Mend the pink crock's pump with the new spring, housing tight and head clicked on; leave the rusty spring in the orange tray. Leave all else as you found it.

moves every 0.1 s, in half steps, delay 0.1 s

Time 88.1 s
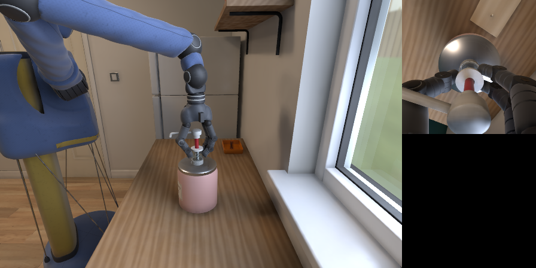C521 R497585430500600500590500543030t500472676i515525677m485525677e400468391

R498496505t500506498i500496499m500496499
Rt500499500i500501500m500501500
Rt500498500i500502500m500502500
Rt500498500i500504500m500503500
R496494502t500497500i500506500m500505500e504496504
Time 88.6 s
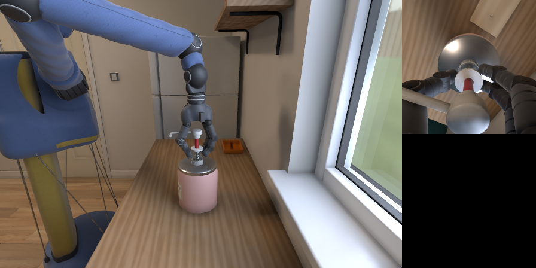C521 R498585431500600500591500542036t500468676i515526677m485527677e400468391

R497480499t500487500i500514501m500514501e500470518
R497460499t500477500i500521501m500521501e496448529
R496436502t500483501m500518501e489446528
R497416504t500492500i500511500e485456523
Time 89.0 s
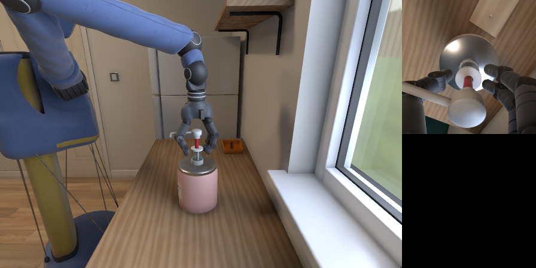C521 R497580431500600499591500541069t500451676i515543678m485543678e398459396

R498402501e482458522
R497396499m500502500e482456527
R493394504e480454528
R485398510e477450531
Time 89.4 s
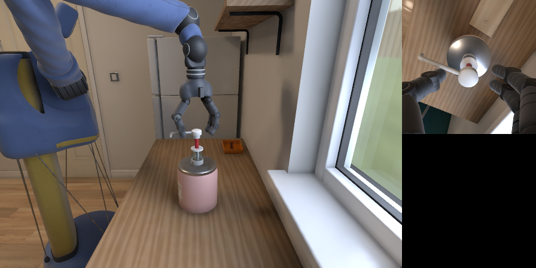C521 R497559431500600500591500541079t500448676i515550678m485550678e392448402

R466412521e461430544
R446432531e451438537
R431458541e448470512
R429482542e453496490
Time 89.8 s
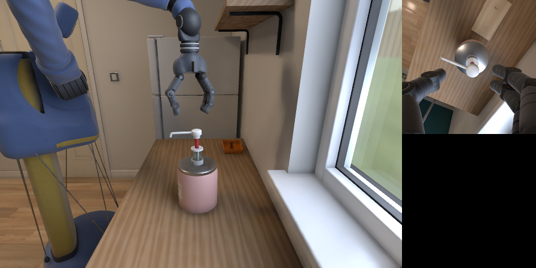C521 R489543436500600499591500541080t500448676i515550678m485550678e381436408

R443496533e466504485
R460500522e481504489
R478500513
hold
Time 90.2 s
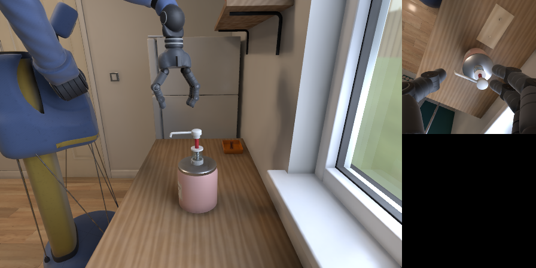C521 R479542442501600499591500541080t500448676i515550678m485550678e375436406

hold
hold
hold
hold
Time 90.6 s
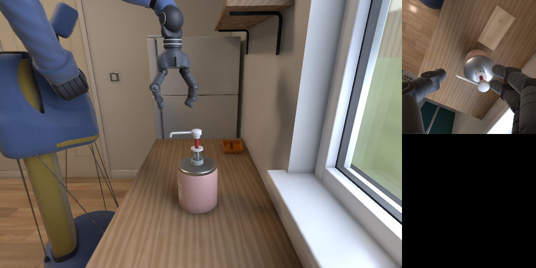C521 R478542442500600500591500541080t500448676i515550678m485550678e375436406

hold
hold
hold
hold
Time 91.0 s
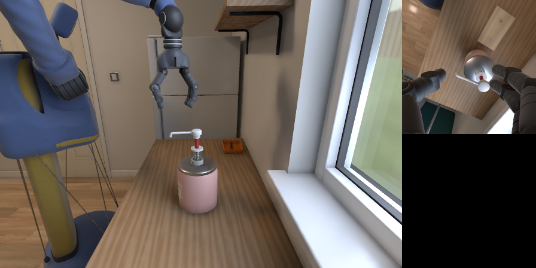C521 R478542442500600500591500541080t500448676i515550678m485550678e375436406

hold
hold
hold
hold
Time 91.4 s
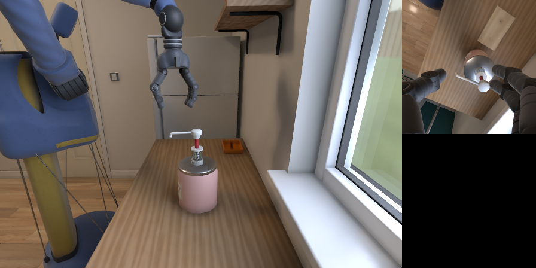C521 R478542442500600500591500541080t500448676i515550678m485550678e375436406

done
